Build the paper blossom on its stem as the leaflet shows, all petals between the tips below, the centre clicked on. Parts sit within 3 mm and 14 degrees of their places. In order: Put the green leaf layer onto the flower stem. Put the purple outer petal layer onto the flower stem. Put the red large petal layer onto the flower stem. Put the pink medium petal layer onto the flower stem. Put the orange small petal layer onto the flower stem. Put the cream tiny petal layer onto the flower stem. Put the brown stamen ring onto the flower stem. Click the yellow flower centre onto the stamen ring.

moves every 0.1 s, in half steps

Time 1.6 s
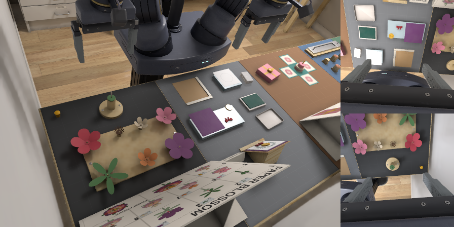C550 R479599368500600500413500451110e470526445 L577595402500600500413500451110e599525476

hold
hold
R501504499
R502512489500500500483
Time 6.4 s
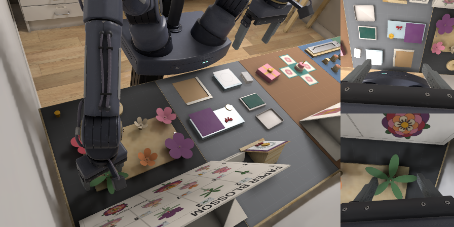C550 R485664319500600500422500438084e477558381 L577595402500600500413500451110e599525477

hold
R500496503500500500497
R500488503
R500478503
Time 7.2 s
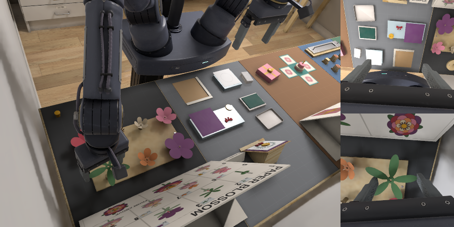C550 R485652322500600500421500439083e476552386 L577595402500600500413500451110e599525477

R490436571500506500500
R487452593500508500500
R485468604500510500500
R486480610500510500500
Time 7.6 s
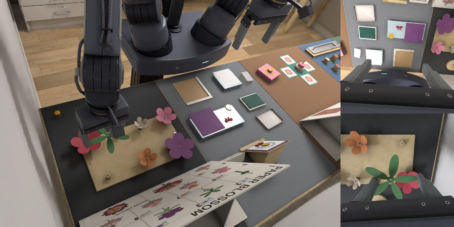C550 R482643341500600499417499444083e473539402 L577595402500600500413500451110e599525476

R486490610501508499500
R487494608503508500500
R485496604501508501500
R487498596500506500500
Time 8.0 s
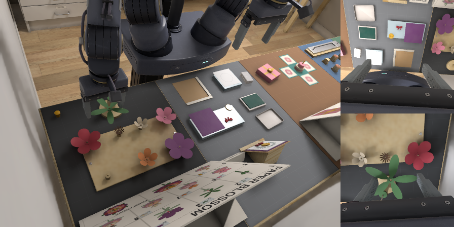C550 R478642362500600499414499449083e471531418 L577595402500600500413500451110e599525476

R491498580500504500500
R493500563501504501500
R494502540
R496506526
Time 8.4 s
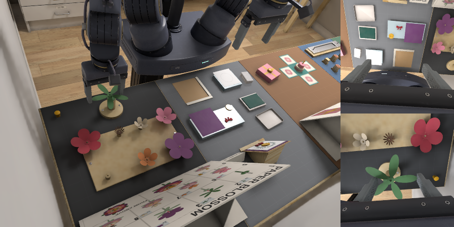C550 R477643374499600500413499451083e471528428 L577595402500600500413500451110e599525476

hold
hold
hold
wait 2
R502498510
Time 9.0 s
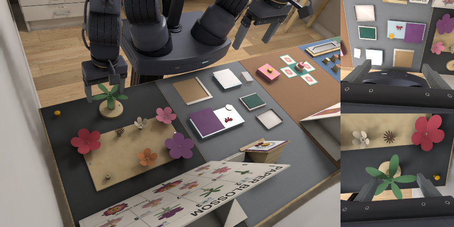C550 R477643374499600500413499451083e471528428 L577595402500600500413500451110e599525476

R501500517
R500502527499502499500
R501504533500504500500
R503506530
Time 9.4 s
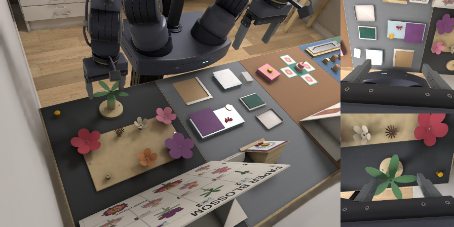C550 R477644379500600500412500452083e471527431 L577595402500600500413500451110e599525476

R503506518
R499506510
R500506506
R500506503
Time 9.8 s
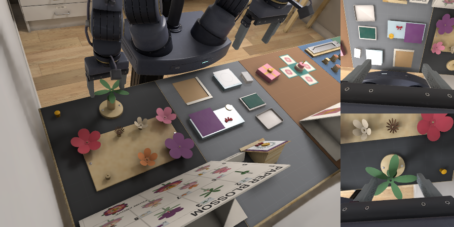C550 R477645381499600500412500452083e471527431 L577595402500600500413500451110e599525476

R500506503
R500504503
R500504503
R500508503
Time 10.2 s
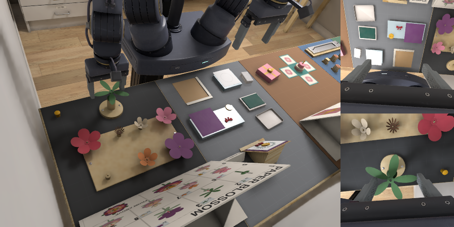C550 R477647381499600500412500452083e471527430 L577595402500600500413500451110e599525476

R500510503
R500514503
R500518503
R500520503
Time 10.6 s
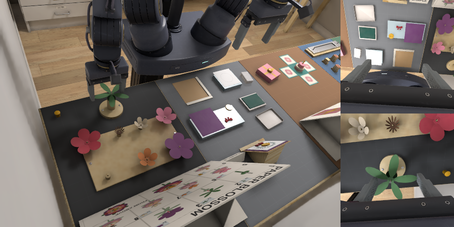C550 R477650381499600500412500452083e471528427 L577595402500600500413500451110e599525476

R500518503
R500514503
R501508501
hold
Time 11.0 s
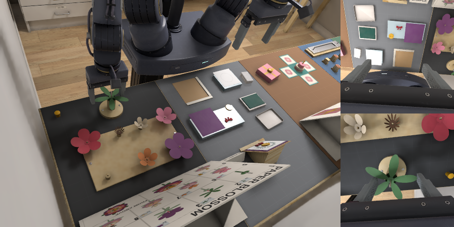C550 R477653381499600500412500452083e471529423 L577595402500600500413500451110e599525476

hold
R500498503
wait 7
R500498503500500500509
hold
hold
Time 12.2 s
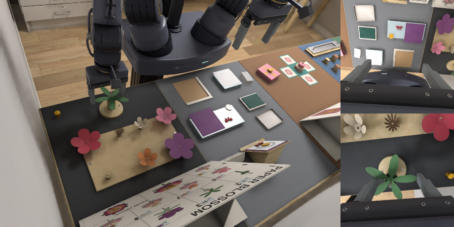C550 R477654381499600500412500452083e471529423 L577595402500600500413500451110e599525476

hold
hold
hold
R500494503
R500486503
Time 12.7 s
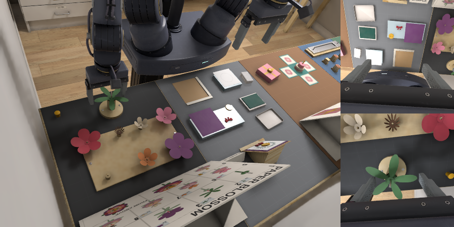C550 R477653381499600500412500452092e471529423 L577595402500600500413500451110e599525476

R503472500499500499508
R507456498
R521448492
R548456479500502500500
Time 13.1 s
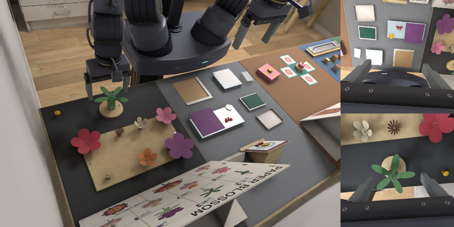C550 R478647380500600500412500452100e471527431 L577595402500600500413500451110e599525476

R574470464
R591486455500502500500
R602496451500502500500
R602500451500502500500
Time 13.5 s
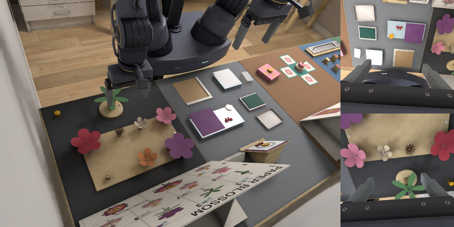C550 R494642372500600500411500454100e473529422 L577595402500600500413500451110e599525476

R603502450500502500500
R602506451499504499500e534526423
R602512451
R599518451499502499500
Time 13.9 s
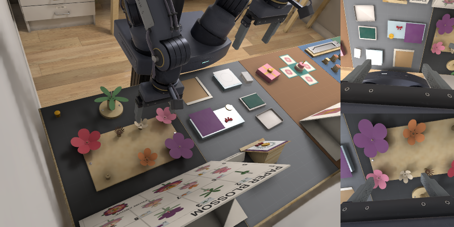C550 R518643360499600500410499456100e480534406 L577595402500600500413500451110e599525476

R596526454500502500500
R588536458
R570544466499502499500
R545550479
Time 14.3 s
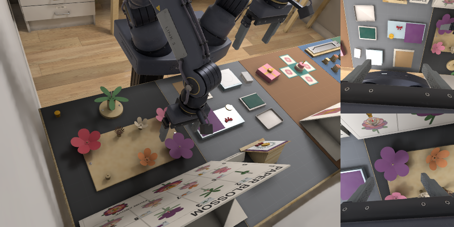C550 R536651351499600501410499457100e492542392 L578595402500600500413500451110e599525476

R525546487
R510534495
R503520500
hold
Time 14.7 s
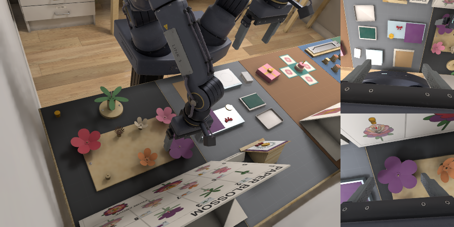C550 R540658349500600500410500457100e497546388 L577595402500600500413500451110e599525477

hold
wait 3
R499500501
hold
hold
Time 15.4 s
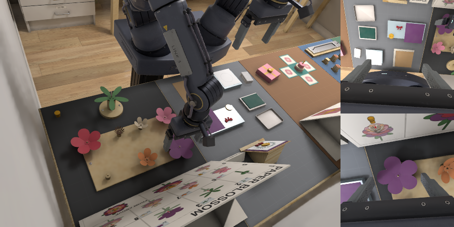C550 R539659349500600500410500457100e497546388 L577595402500600500413500451110e599525476

hold
R500502503
R500506503
R502512504
R502514504501500499500
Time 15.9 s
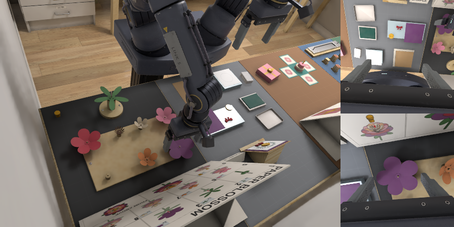C550 R539660350500600500410500457100e497547387 L577595402500600500413500451110e599525476

R501514501
R500510500
hold
hold
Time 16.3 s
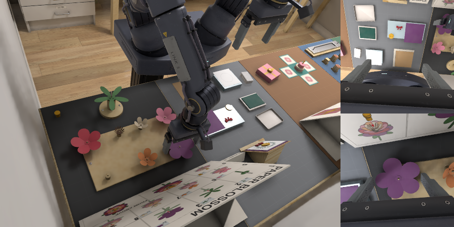C550 R539663350500600501410501457100e497548386 L577595402500600500413500451110e599525476

R500498503499500501497
R500498503499500501496
R500498503500500500500
hold
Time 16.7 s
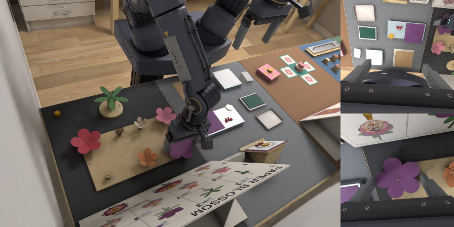C550 R539663350500600500410500457096e498548386 L577595402500600500413500451110e599525476

R501498501500500500497
R501498501
R500498503500500500497
hold
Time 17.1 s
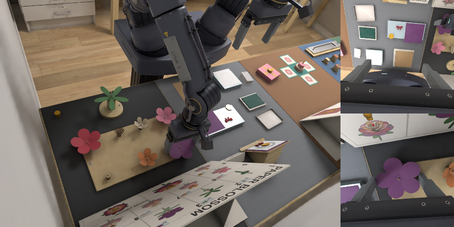C550 R540663350500600500410500457092e498548386 L577595402500600500413500451110e599525476

hold
R499490501
R499478501
R499462501
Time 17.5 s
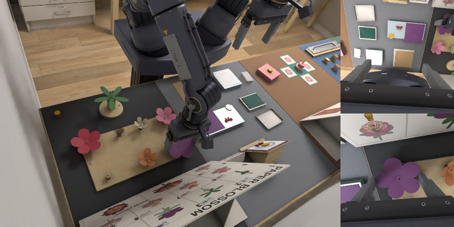C550 R539661350500600501410500457092e497547387 L578595402500600500413500451110e599525476

R496448504
R480438514500498500500
R459434525
R436442539500498500500
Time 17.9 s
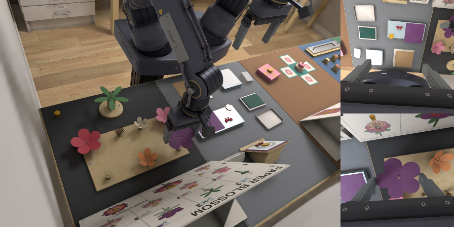C550 R537651351500600500410500456092e491541394 L577595402500600500413500451110e599525476

R419456549500498500500
R410470554500496500500
R406480555500496500500
R404486557500496500500
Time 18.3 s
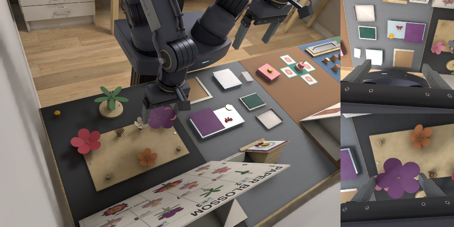C550 R520642361501600500411500454092e479533409 L577595402500600500413500451110e599525476

R404490557
R404494557501498501500
R406498555501496501500
R410498554
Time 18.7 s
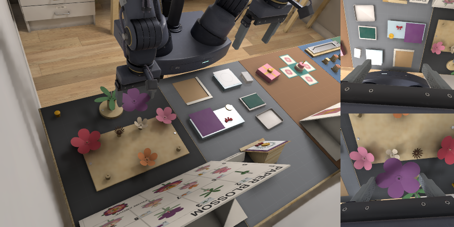C550 R497641374501600500412501452092e472528425 L577595402500600500413500451110e599525476

R419498549
R433502542499498501500
R448506532
R470510519
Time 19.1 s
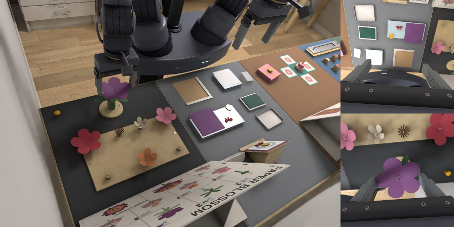C550 R483642382501600500413500451092e471526435 L577595402500600500413500451110e599525476

R486514509
R496510504
hold
hold
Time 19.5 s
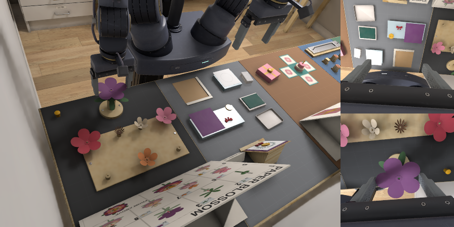C550 R481644383500600500413500451092e471526434 L577595402500600500413500451110e599525476

R500500503501500501500
R502504504
R503504503
R501504501
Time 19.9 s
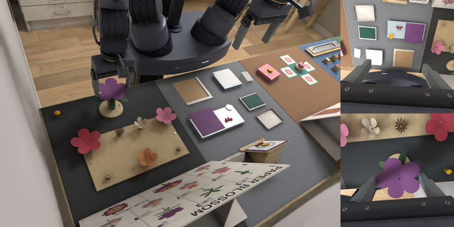C550 R481645383500600501413500451092e471527433 L577595402500600500413500451110e599525476

R500504503
R500506503
R500510503
R500514503
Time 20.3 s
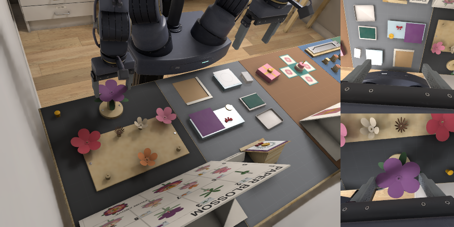C550 R481647383500600501413500451092e471527431 L577595402500600500413500451110e599525476

R500520503
R500522503
R500518503
R500512500
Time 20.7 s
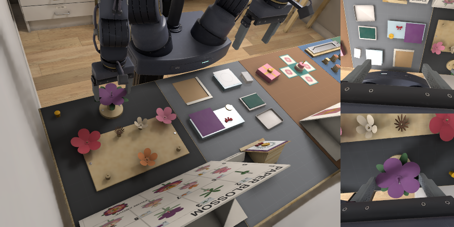C550 R481651383500600501413500451092e471528427 L577595402500600500413500451110e599525476

R500506503
hold
hold
R501500501500500500508
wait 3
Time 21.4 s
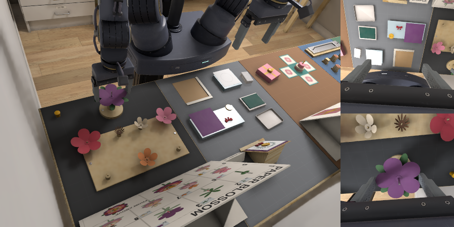C550 R481652383499600501413500451092e471528426 L577595402500600500413500451110e599525476

hold
R499498501
R499492501
R500486503
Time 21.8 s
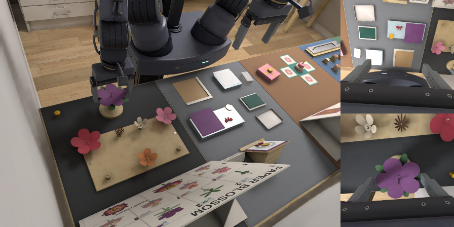C550 R481652383500600501413500451100e471528426 L577595402500600500413500451110e599525476

R500472500500502500497
R497458495500504500496
R491456476500506500500
R483466450500510500497
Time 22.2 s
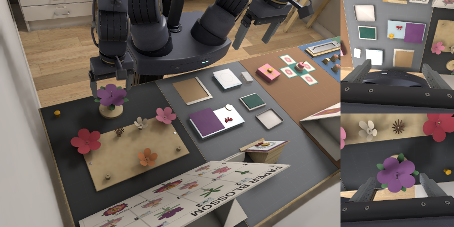C550 R480644381500600501412500453096e471527431 L577595402500600500413500451110e599525476

R474480424500514500500
R466492406500518500497
R464502402500520500500
R464510402499522499500
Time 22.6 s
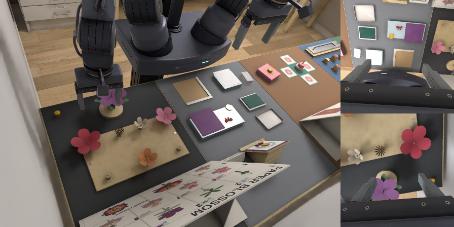C550 R475642365500600501407500462090e471530419 L577595402500600500413500451110e599525476

R466524409497520500500
R473542425499516501500
R483552450499512501500
R490556472497510500500
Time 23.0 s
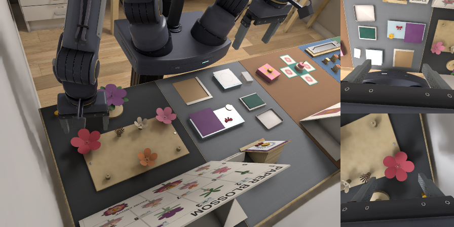C550 R468650346500600501403500476090e471539403 L577595402500600500413500451110e599525476

R495544490497506500500e490526469
R499532499
R500516500
hold
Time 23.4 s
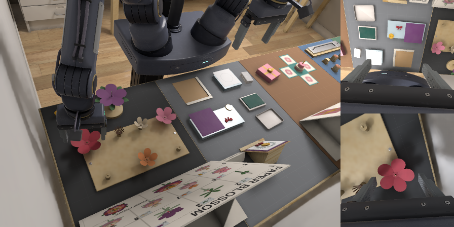C550 R468658344500600500402500478090e469542399 L577595402500600500413500451110e599525477

hold
R500498503
hold
R502500504
R502504504
R502508504
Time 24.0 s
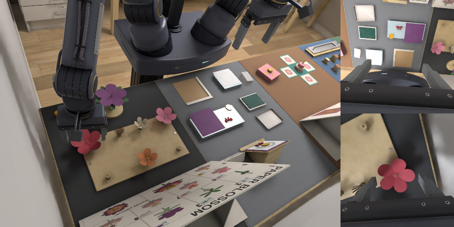C550 R468658344500600500402500478090e469543398 L577595402500600500413500451110e599525476

R500512503
R500512503
R500510503
R500506503
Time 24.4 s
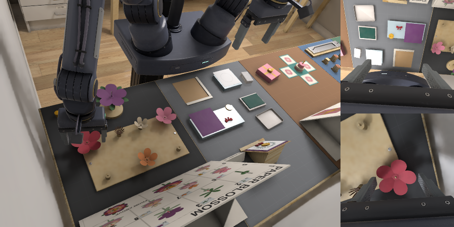C550 R468661344500600500402500478090e469544397 L577595402500600500413500451110e599525476

hold
hold
R501498501500500500497
R501498501500500500496
hold
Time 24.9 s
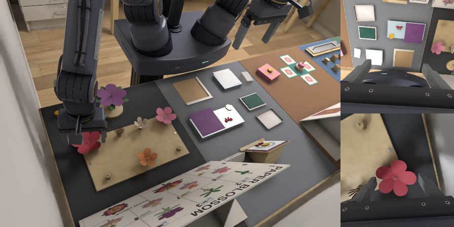C550 R468662344500600500402500478086e469544396 L577595402500600500413500451110e599525476

R500498503500500500497
hold
R500498503500500500497
hold
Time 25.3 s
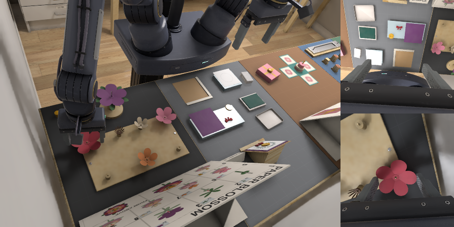C550 R468662344500600500402500478081e469544396 L577595402500600500413500451110e599525476

R501498501500500500497
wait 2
R500496503
R500490503
R500480503
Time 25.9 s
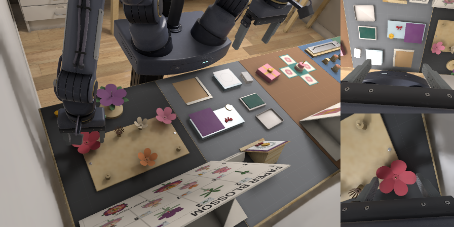C550 R468661344500600501402500478080e469544397 L577595402500600500413500451110e599525476

R502464504
R502448504500498500500
R504432514500492500500
R509426529500488500500
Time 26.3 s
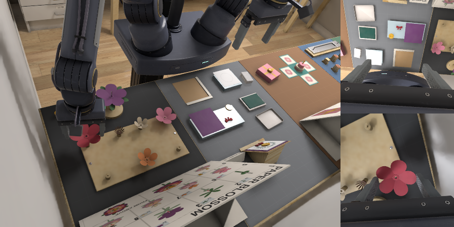C550 R468652345500600501403500476080e470539403 L577595402500600500413500451110e599525476

R518430556500484500500
R526446579500480500500
R531468594500478500500
R533484601500478500500
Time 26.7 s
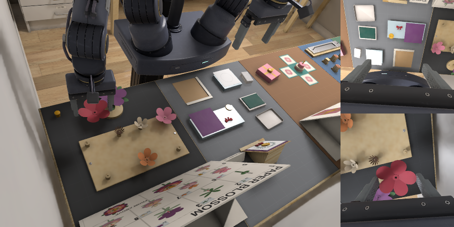C550 R473640360500600500407500463080e470530419 L577595402500600500413500451110e599525476

R531496597500482500500
R528498589500484500500
R523502574501488499500
R516506557501492499500
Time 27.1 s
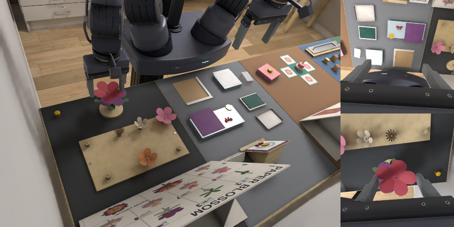C550 R478640376500600500412500453080e471527433 L577595402500600500413500451110e599525476

R511510536
R505512515
R502510504
R500504503
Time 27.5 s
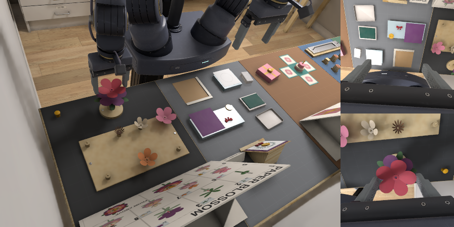C550 R480642382500600500413500451080e471526435 L577595402500600500413500451110e599525476

hold
hold
R500500503503502503500
R499502504506504505500
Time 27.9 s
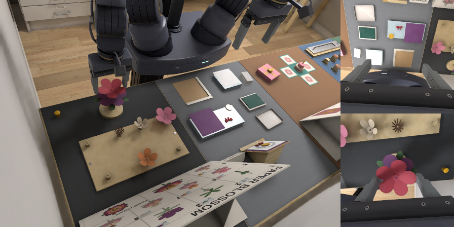C550 R480643382499600502412500452080e471526434 L577595402500600500413500451110e599525476

R499504504
R500506503
R502506504
R500506503
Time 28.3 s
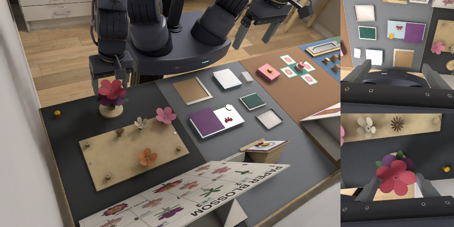C550 R480644383498600503412500453080e471527432 L577595402500600500413500451110e599525476

R500508503
R500512503
R500516503
R500518503
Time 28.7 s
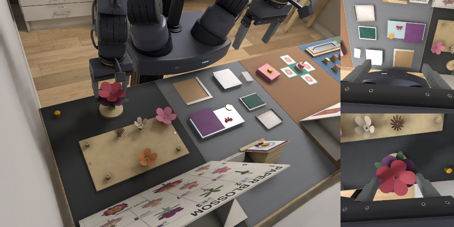C550 R479647383498600503412500453080e471527429 L577595402500600500413500451110e599525476

R500516503
R501510501
R500506503
hold
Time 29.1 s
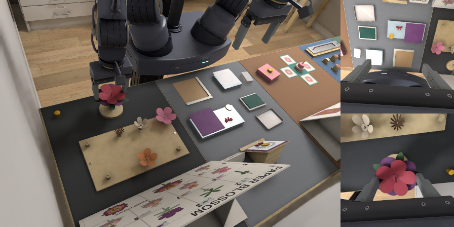C550 R479650383498600503412500453080e470528427 L577595402500600500413500451110e599525476

R500498503
hold
hold
hold
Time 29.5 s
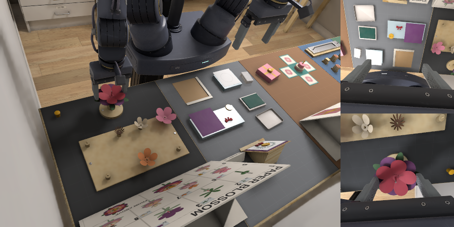C550 R479650383498600503412500453080e470528427 L577595402500600500413500451110e599525476

R501498501500500500509
hold
hold
hold
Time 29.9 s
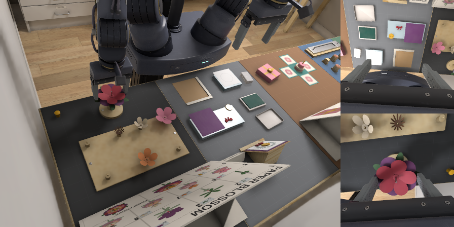C550 R480650382498600503412500453089e470528427 L577595402500600500413500451110e599525476

hold
hold
R500494503
R500486503
R506472502500502500497
